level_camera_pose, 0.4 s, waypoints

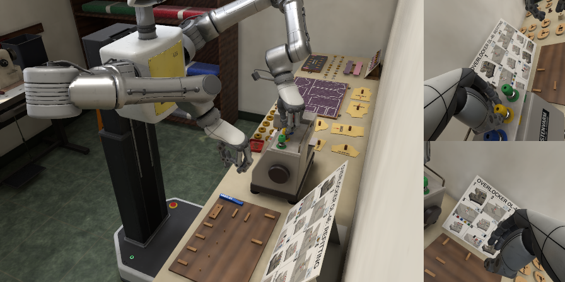R 37 603 784, 0 100 0, 90 0 -43, 24, tips 15 31 134, 25 71 135, 7 71 135, -11 43 71. L 226 626 1007, 1 100 0, -35 0 94, 9, tips 16 -37 134, 25 -67 136, 6 -57 133, -11 -47 60. Base. Camera 894, -2 55 83, 100 4 0
R509651446500600500590500457024t500500500i500500500m500500500r500500500 L557656502501600500465500594009t500500500i500500500m500500500r500500500 B500500500

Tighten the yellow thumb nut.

Ri500501500r500500499 L556656501500600500465500594014t499504500i500496500m500495500r500501500
